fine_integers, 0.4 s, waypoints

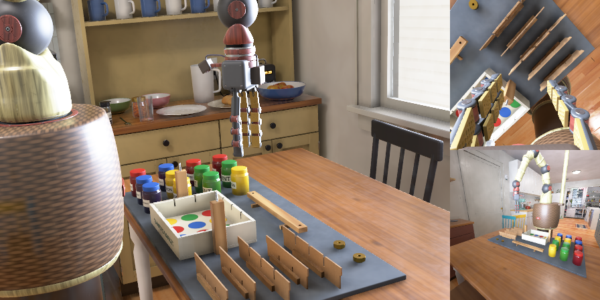R 468 -118 308, -1 0 -100, -55 -83 1, 65. Camera 224 -1235 608, 17 95 -26, 98 -20 -7
46841,-11848,30751,30028,-9014,-112,6457

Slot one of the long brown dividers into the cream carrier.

46762,-11751,18892,27121,-15803,43,2564
